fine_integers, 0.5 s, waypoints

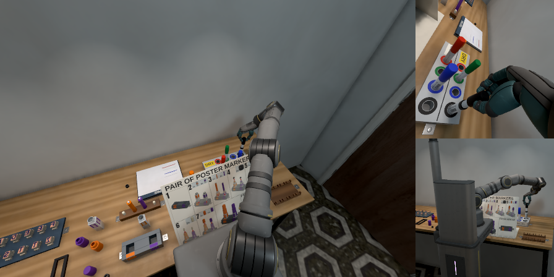R 510 -284 165, 1 1 -100, 47 88 1, 12, tips 12 27 104, 20 52 105, 4 52 105. Base. Camera 16 127 762, 67 -27 -69, -38 -93 0
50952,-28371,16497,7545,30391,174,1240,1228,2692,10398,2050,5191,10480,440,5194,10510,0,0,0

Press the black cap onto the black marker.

50943,-28405,13461,7542,30380,169,55,1471,4450,9789,1868,4247,10131,435,4357,10170,0,-8,0
